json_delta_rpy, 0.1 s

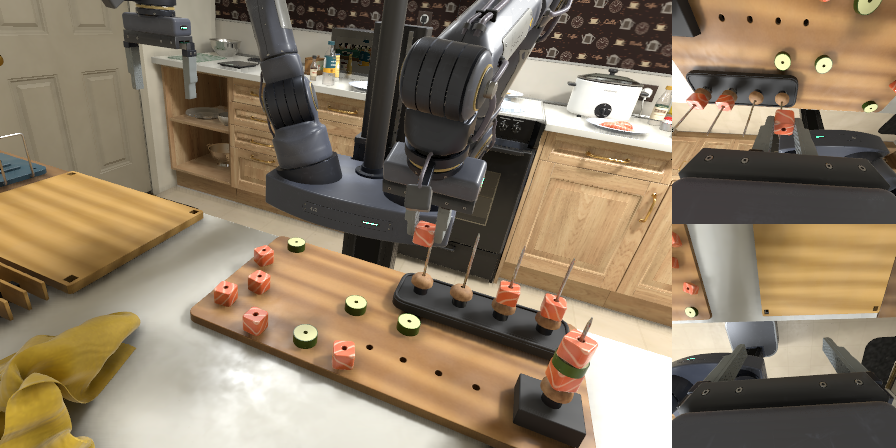R 331 -339 261, 0 0 -100, 0 -100 0, 110. L 461 198 166, -40 4 -92, -10 -100 0, 27. Base. Camera 976 228 421, -85 -26 -46, -34 94 9

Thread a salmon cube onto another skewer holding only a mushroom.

{"left": {"position": {"x": -5.8, "y": 18.2, "z": 9.5}, "rotation": {"roll": -0.1, "pitch": -0.1, "yaw": 0.7}, "grip": 0.23}}
